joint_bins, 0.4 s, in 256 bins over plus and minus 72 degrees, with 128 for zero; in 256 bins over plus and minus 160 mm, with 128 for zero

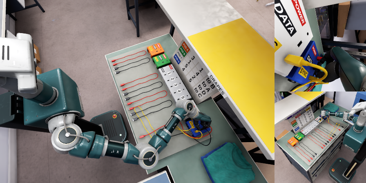R joints 59 33 -64 68 8 -80 25, 696 -333 890, -9 -72 -69, 100 -9 -3, 7, tips 15 30 125, 16 60 126, 7 45 63, -10 43 56, -22 41 51. Torso joints 706. Base. Camera 335 -294 1723, 9 37 -92, 93 -36 -5

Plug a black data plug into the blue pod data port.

128 128 128 128 128 128 128 37 128 125 128 127 134 128 128 128 131 129 127 131 128 127 131 128 128 128 128
